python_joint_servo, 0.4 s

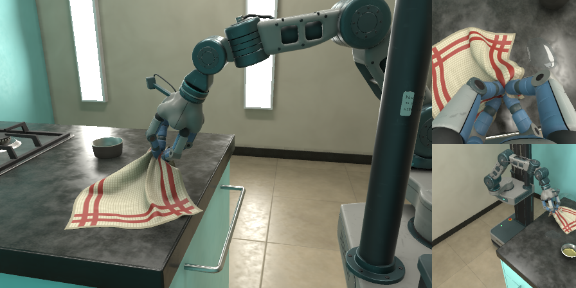R joints -13 -90 30 79 15 42 144, 157 600 950, 8 48 -87, 61 -71 -34, 0, tips 0 -9 157, 16 0 150, 0 10 156, -17 0 156. Torso joints 519. Camera -590 312 1243, 92 20 -33, 21 -98 0
arm.servo_j([-0.228, -1.579, 0.531, 1.379, 0.261, 0.735, 2.510])
arm.gripper.move(0.000)
arm.move_thumb(0.000, -0.009, 0.157)
arm.move_index(0.016, 0.000, 0.150)
arm.move_middle(0.000, 0.010, 0.156)
arm.move_ring(-0.017, 0.000, 0.156)
torso.move(0.519)

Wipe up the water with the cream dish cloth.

arm.servo_j([-0.164, -1.645, 0.509, 1.439, 0.284, 0.588, 2.533])
arm.move_thumb(0.000, 0.021, 0.136)
arm.move_index(-0.008, 0.000, 0.134)
arm.move_middle(0.000, -0.030, 0.121)
arm.move_ring(0.025, 0.000, 0.124)
